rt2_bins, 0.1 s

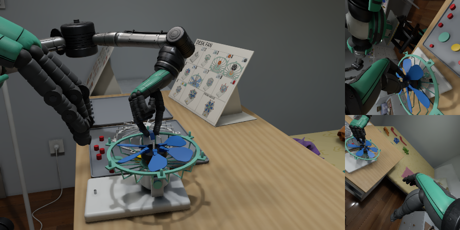R 420 -239 322, 0 0 -100, 91 42 0, 96, tips 15 -12 123, 21 106 124, 4 106 125, -13 107 122, -28 104 102. L 513 165 156, 18 -44 -88, 96 27 6, 0, tips 15 -37 124, 16 -58 126, 7 -44 69, -10 -41 61, -21 -39 56. Base. Camera 575 -510 442, -2 94 -34, 100 2 -1

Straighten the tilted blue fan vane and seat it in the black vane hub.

0 128 128 128 128 128 128 0 128 128 128 128 128 128 128 128 128 128 128 128 128 128 128 128 128 125 137 134 126 255 128 128 127 128 129 127 128 128 128 128 127 127 128 127 127 128 128 128
